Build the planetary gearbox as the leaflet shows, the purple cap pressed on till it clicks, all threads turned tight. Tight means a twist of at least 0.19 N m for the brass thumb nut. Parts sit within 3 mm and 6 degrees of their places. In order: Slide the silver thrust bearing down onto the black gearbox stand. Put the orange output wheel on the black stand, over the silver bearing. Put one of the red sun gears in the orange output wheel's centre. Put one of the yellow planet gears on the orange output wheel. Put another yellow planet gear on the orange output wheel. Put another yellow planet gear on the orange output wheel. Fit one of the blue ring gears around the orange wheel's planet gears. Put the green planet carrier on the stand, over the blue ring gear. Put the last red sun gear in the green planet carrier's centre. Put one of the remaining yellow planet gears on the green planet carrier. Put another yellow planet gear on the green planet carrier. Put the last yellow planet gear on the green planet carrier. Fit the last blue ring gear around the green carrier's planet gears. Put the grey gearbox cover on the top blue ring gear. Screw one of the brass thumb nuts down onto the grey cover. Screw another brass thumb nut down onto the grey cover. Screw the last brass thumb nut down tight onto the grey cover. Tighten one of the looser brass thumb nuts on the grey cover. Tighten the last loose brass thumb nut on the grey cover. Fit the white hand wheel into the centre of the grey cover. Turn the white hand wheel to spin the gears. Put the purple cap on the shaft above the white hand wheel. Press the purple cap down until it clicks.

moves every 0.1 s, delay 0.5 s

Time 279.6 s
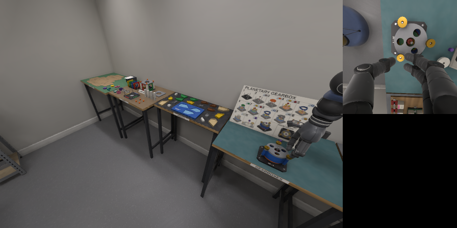C534 R653625351500600500564500577021t500478676i515521678m485521678e688505253

Rt500445499i500556499m500556499
Rt500455494i500541495m500542495
Rt500475493i500524494m500524494
Rt500489496
Rt500497498
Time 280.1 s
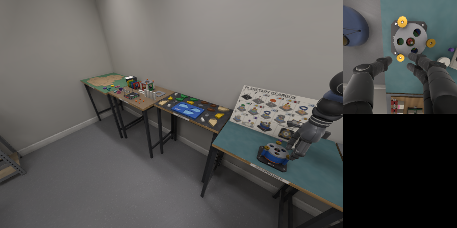C534 R653625350500600500564500577053t500461682i515537682m485537683e688505253

R499498499500499500500t500502500i500498500m500499500
R499498499500486500500t500511500i500489500m500490500
R500498499500470500500t500512500i500488500m500488500
R500498499501462500500t500511499i500489499m500490499
R499498500501460500500t500508499i500489499m500490499
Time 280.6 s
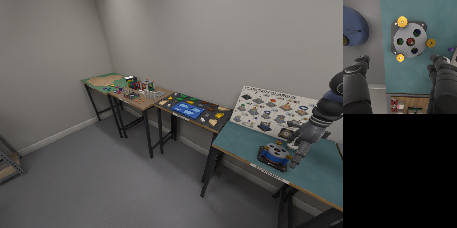C534 R653625350500600500564500577152t500409677i515590678m485589678e688505253

R499499499500460500500t500506500i500489500m500489500e496491503
R499499499500460500500t500506500i500488500m500488500
R499498500501460500500t500506500i500487500m500488500
R499498500501460500500t500507500i500488500m500488500
R500498499500460500500t500508500i500488500m500488500
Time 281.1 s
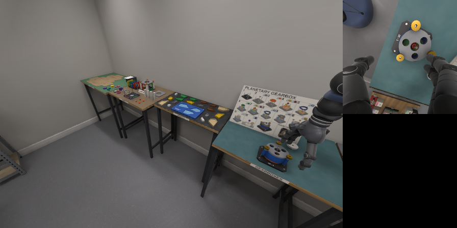C534 R653624350500600500523500597131t500422677i515576678m485577678e687503253

R499498499500461500500t500508500i500488500m500488500
R499498500500460500500t500509500i500488496m500488498
R499499499500460500500t500509500i500488491m500488492e496491503
R500499499501460500500t500510500i500487484m500488487
R500498499501460500500t500510500i500488486m500488485
